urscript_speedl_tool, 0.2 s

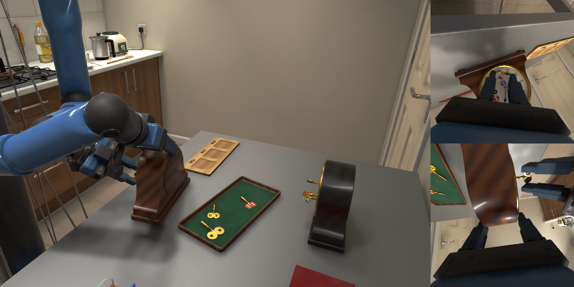R -135 336 673, 23 64 73, -95 0 30, 65. L -205 421 687, 81 58 12, 25 -52 81, 29. Base. Camera 493, 0 44 90, 100 0 0

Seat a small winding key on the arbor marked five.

speedl(in_tool([0.000, 0.000, 0.000, 0.00, 0.00, 0.00]), a=5) # right
rq_move(99) # right
speedl(in_tool([-0.001, 0.000, 0.002, -0.01, 0.00, 0.02]), a=5) # left
rq_move(204) # left
set_base([0.000, 0.000, 0.00])
